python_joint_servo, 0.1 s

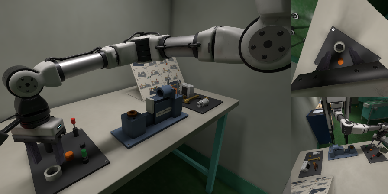R joints -5 86 -97 95 85 -84 142, 561 424 62, 0 0 -100, 65 76 0, 57. Torso joints 687. Base. Camera 123 402 382, 75 -54 -38, -59 -81 -2
arm.servo_j([-0.087, 1.495, -1.688, 1.665, 1.484, -1.463, 2.472])
arm.gripper.move(0.057)
torso.move(0.687)
base.move(0.000, 0.000, 0.000)

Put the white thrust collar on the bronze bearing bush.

arm.servo_j([-0.087, 1.483, -1.697, 1.660, 1.471, -1.456, 2.470])
